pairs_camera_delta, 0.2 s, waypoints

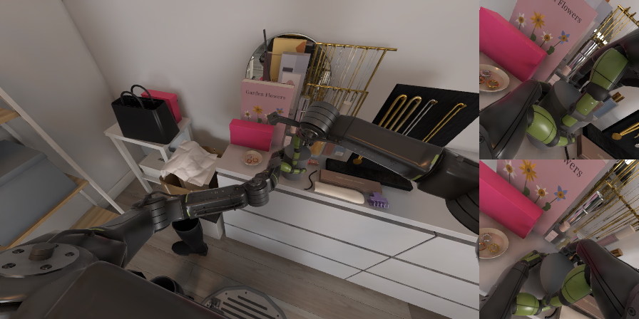R 194 -24 597, 0 70 72, 32 -68 66, 82, tips 15 0 125, 21 96 126, 4 97 125, -13 92 122, -27 91 108. L 203 7 629, 93 -1 38, 28 69 -66, 75, tips 16 -3 125, 21 -93 125, 4 -93 125, -13 -94 121, -27 -92 108. Camera 518, 0 -70 -72

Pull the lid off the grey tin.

R: position x=+0 y=-6 z=-6 rotation rx=+0.3 ry=+0.2 rz=+0.1 grip=-15 thumb thumb_x=+2 thumb_y=+48 thumb_z=-6 index index_x=-1 index_y=-27 index_z=+0 middle middle_x=+0 middle_y=-17 middle_z=+0 ring ring_x=+0 ring_y=-6 ring_z=+0 little little_x=+0 little_y=+1 little_z=+0 | L: position x=-1 y=+2 z=+2 rotation rx=-0.3 ry=-0.2 rz=-0.1 grip=-15 thumb thumb_x=+0 thumb_y=-35 thumb_z=-4 index index_x=-1 index_y=+20 index_z=+0 middle middle_x=+0 middle_y=+10 middle_z=-1 ring ring_x=+0 ring_y=+8 ring_z=+0 little little_x=+0 little_y=+1 little_z=+1
